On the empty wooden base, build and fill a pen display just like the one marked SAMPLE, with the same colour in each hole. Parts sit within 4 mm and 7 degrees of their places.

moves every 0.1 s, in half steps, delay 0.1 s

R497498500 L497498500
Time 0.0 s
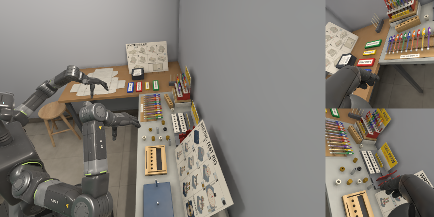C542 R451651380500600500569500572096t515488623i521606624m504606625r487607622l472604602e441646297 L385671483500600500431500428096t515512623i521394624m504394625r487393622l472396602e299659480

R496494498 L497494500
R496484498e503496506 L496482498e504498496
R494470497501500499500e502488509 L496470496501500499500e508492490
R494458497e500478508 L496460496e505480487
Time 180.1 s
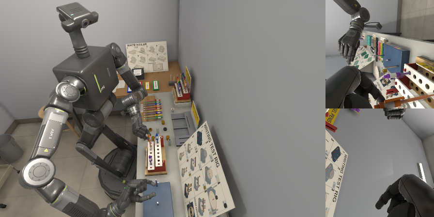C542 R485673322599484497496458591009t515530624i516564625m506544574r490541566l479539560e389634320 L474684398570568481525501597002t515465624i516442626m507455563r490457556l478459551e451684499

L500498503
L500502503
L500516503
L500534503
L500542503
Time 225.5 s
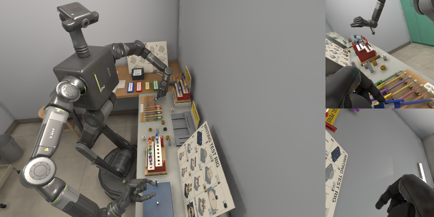C542 R485673322599484497496458591009t515530624i516564625m506544574r490541566l479539560e389634320 L482707514467589470505534594001t515466624i516443625m506456571r490460563l479461557e445635580

L498408445489516488500m500500497r500500497l501499498
L497406435488518487500m500500497l501499498
L496406433487518485500m500500497r500499497l501499498
L496410433487518485500
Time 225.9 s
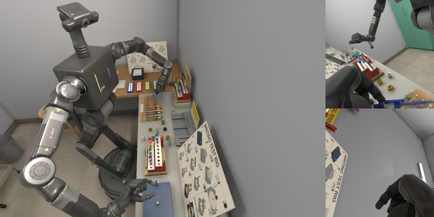C542 R485673322599484497496458591009t515530624i516564625m506544574r490541566l479539560e389634320 L482688503471590467518539590001t515465624i516443625m506456567r490460560l479460554e445629582

L496408433487518485500m500500497r500499498l500500498e523500490
L496408433488518487500
L496406433487518485500
L495414429487520485500m500499498r500499499l500499499
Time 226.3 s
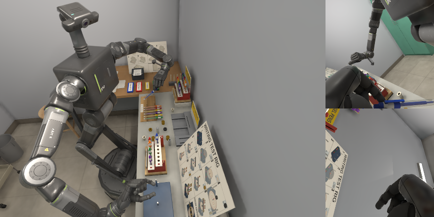C542 R485673322599484497496458591009t515530624i516564625m506544574r490541566l479539560e389634320 L481669489477590463535543583001t515465624i516443625m506456564r490459557l479460552e449629580

L495420423485522484500
L497434413482524481500
L496448406481526479500r499499499
L495468402481526479500e570538420
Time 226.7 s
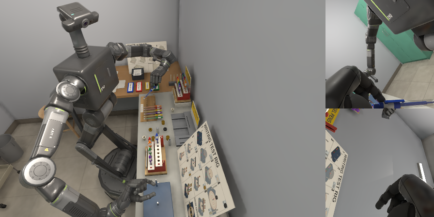C542 R485673322599484497496458591009t515530624i516564625m506544574r490541566l479539560e389634320 L480654471482588457554546571001t515465624i516443625m506455562r490458557l479459551e460636571

L495484402483526478500e566534415
L495496402481528476500e559534411
L493500403480528478500e552532406
L493498403480526478500
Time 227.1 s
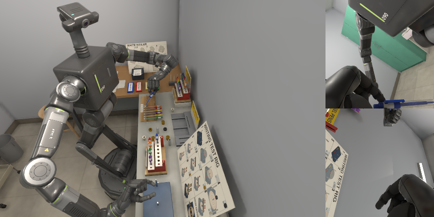C542 R485673322599484497496458591009t515530624i516564625m506544574r490541566l479539560e389634320 L480651450486585449573543552001t515465624i516443625m506455562r490457556l478459551e475644553

L493498403481526476500
L493502403481528476500
L494504405481526476500
L494506405483526478500
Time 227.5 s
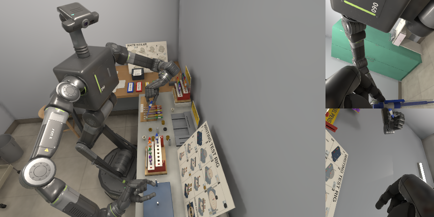C542 R485673322599484497496458591009t515530624i516564625m506544574r490541566l479539560e389634320 L479651429489580441588536531001t515465624i516443625m506455562r490457556l478459551e484649532

L493508403481528476500e519496399
L495512402481528476500e513492399
L495514402481526476500e505492398
L493518403481526476500e499490398
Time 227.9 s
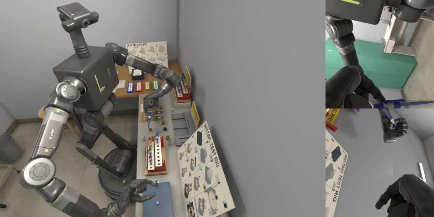C542 R485673322599484497496458591009t515530624i516564625m506544574r490541566l479539560e389634320 L478654407489573433597523508002t515465624i516443625m506455562r490457556l478459551e488649510

L493518403481526476500t502489497
L494522408483526478500
L494528416484524479500e488474413
L495544445488516487500e495476447
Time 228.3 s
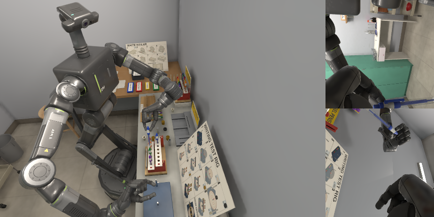C542 R485673322599484497496458591009t515530624i516564625m506544574r490541566l479539560e389634320 L477658386486566427599507487001t516465624i516443625m506455562r490457556l478459551e487646489

L498558477493508493500e502484485
L500566497e504494502
L500566503e498504504
L500554503
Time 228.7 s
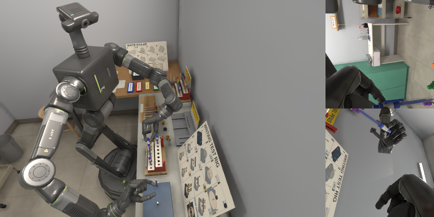C542 R485673322599484497496458591009t515530624i516564625m506544574r490541566l479539560e389634320 L477671381485564425598501481000t516464624i516443625m506455562r490457556l478459551e487643483

L499542501
L496524501
hold
L498498504
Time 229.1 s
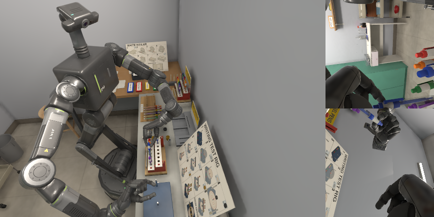C542 R485673322599484497496458591009t515530624i516564625m506544574r490541566l479539560e389634320 L477679380485564425598501481001t516465624i516443625m506455562r490457556l478459551e485646482

hold
hold
hold
L497496503
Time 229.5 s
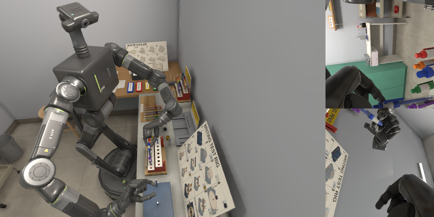C542 R485673322599484497496458591009t515530624i516564625m506544574r490541566l479539560e389634320 L477679381485564425598501481002t516465624i516443625m506455562r490457556l478459551e485646483

hold
hold
L498498504
hold
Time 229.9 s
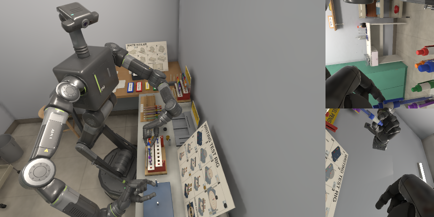C542 R485673322599484497496458591009t515530624i516564625m506544574r490541566l479539560e389634320 L477678381485564425598501481002t516465624i516443625m506455562r490457556l478459551e485646483

hold
hold
hold
L497498503504500499500
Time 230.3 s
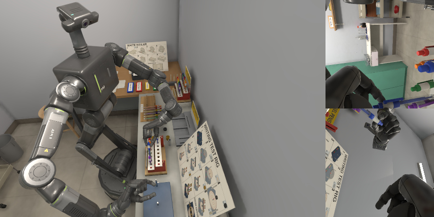C542 R485673322599484497496458591009t515530624i516564625m506544574r490541566l479539560e389634320 L477678381485564425598501481002t516465624i516443625m506455562r490457556l478459551e485646483

L497498500509502498500e506476486
L497496500513502496500
L497496500516502496500e505466476
L496498501514502498500
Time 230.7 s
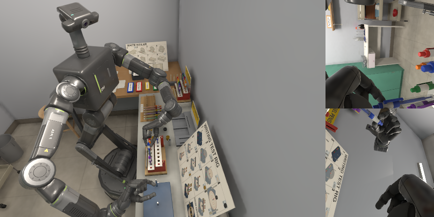C542 R485673322599484497496458591009t515530624i516564625m506544574r490541566l479539560e389634320 L476679381485570430598501480002t516465624i516443625m506455562r490457556l478459551e487642481

L499498501511502498500e502472479
L499498501
hold
hold
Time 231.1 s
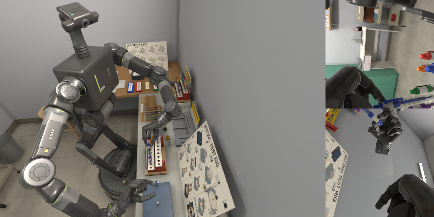C542 R485673322599484497496458591009t515530624i516564625m506544574r490541566l479539560e389634320 L476679380485574435598501479002t516465624i516443625m506455562r490457556l478459551e487637478

hold
L497506503501500499500
L497514503e501494489
L499518501e501492489
L499514501500500500500e499494490
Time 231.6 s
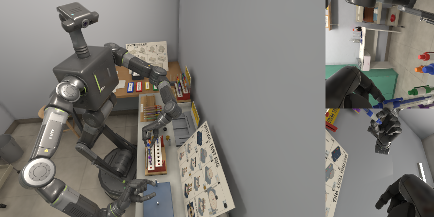C542 R485673322599484497496458591009t515530624i516564625m506544574r490541566l479539560e389634320 L476681381485575435598501479002t516465624i516443625m506455562r490457556l478459551e487637477

L497514503
L498512504
L498508504
L499502501
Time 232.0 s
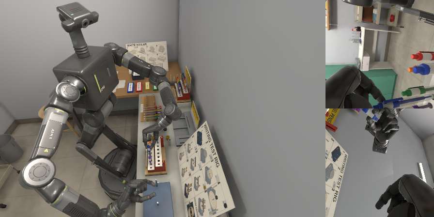C542 R485673322599484497496458591009t515530624i516564625m506544574r490541566l479539560e389634320 L476684380485575436598501479002t516465624i516443625m506455562r490457556l478459551e487637477

hold
hold
hold
hold
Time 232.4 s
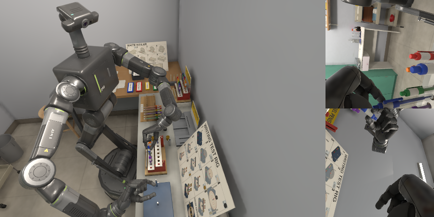C542 R485673322599484497496458591009t515530624i516564625m506544574r490541566l479539560e389634320 L476685380485575436598501479002t516465624i516443625m506455562r490457556l478459551e487637477

L498514504
L498534504
L497544503
L499540501
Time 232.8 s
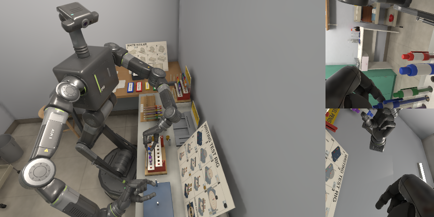C542 R485673322599484497496458591009t515530624i516564625m506544574r490541566l479539560e389634320 L476689380485575436598501479002t516465624i516443625m506455562r490457556l478459551e486639476

L500532503
L498524504
L497518503
L499516501
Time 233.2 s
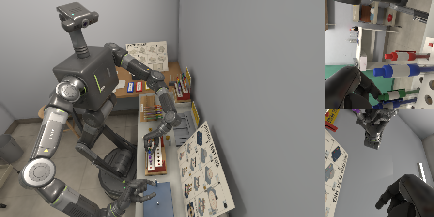C542 R485673322599484497496458591009t515530624i516564625m506544574r490541566l479539560e389634320 L476696381485575435598501479002t516465624i516443625m506455562r490457556l478459551e483643475

L499508501
hold
L498498504501500499500
hold
